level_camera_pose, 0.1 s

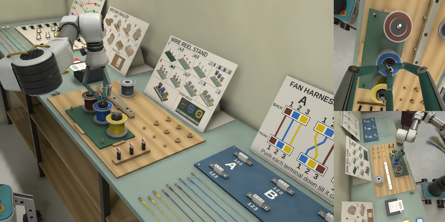R -222 625 1156, 6 100 5, 94 -7 33, 12, tips 0 -10 198, 11 7 200, -11 7 199. Base. Camera 747, 2 50 86, 100 -5 0
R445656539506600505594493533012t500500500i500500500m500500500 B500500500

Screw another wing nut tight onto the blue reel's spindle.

R445659539506600505595493531000t500509497i480492492m521493492
